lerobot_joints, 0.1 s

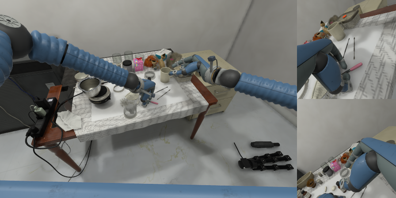R joints 64 54 101 105 -161 -23 128, 800 -140 222, 30 84 -45, 95 -31 5, 29, tips 26 36 198, 28 112 200, 11 70 120, -18 65 107. L joints 98 16 49 91 -136 -35 89, 744 16 2, 4 -1 -100, -93 37 -4, 6, tips 30 -52 176, 32 -98 178, 11 -70 120, -18 -65 107. Torso joints 65. Camera 101 -1 670, 70 2 -71, 2 -100 0
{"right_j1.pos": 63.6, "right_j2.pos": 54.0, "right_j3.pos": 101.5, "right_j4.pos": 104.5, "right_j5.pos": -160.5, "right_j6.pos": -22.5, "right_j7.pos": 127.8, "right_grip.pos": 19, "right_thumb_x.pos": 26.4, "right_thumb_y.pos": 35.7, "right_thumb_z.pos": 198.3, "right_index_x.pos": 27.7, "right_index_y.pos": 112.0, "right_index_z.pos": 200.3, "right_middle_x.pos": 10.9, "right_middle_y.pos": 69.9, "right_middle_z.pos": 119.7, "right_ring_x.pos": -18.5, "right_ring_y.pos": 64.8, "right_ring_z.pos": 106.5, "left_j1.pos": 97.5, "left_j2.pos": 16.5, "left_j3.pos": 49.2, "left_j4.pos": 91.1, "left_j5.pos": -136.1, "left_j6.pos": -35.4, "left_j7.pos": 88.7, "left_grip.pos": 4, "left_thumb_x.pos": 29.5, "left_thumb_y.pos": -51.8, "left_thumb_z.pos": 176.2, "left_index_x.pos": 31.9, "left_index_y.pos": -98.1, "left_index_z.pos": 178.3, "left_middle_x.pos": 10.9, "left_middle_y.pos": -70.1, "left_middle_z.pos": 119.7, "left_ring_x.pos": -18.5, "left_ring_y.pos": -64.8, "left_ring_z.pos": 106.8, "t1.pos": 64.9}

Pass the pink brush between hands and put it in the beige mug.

{"right_j1.pos": 63.7, "right_j2.pos": 54.0, "right_j3.pos": 101.5, "right_j4.pos": 104.5, "right_j5.pos": -160.5, "right_j6.pos": -22.6, "right_j7.pos": 127.8, "right_grip.pos": 10, "right_thumb_x.pos": 26.4, "right_thumb_y.pos": 47.7, "right_thumb_z.pos": 198.3, "right_index_x.pos": 27.7, "right_index_y.pos": 105.0, "right_index_z.pos": 200.3, "right_middle_x.pos": 10.8, "right_middle_y.pos": 70.0, "right_middle_z.pos": 119.1, "right_ring_x.pos": -18.5, "right_ring_y.pos": 64.8, "right_ring_z.pos": 106.6, "left_j1.pos": 97.4, "left_j2.pos": 16.4, "left_j3.pos": 49.2, "left_j4.pos": 91.0, "left_j5.pos": -136.2, "left_j6.pos": -35.5, "left_j7.pos": 88.7, "left_grip.pos": 1, "left_thumb_x.pos": 29.5, "left_thumb_y.pos": -56.8, "left_thumb_z.pos": 176.2, "left_index_x.pos": 31.9, "left_index_y.pos": -94.1, "left_index_z.pos": 179.3, "left_middle_x.pos": 10.9, "left_middle_y.pos": -70.1, "left_middle_z.pos": 119.8, "left_ring_x.pos": -18.4, "left_ring_y.pos": -64.8, "left_ring_z.pos": 106.9, "t1.pos": 64.8}
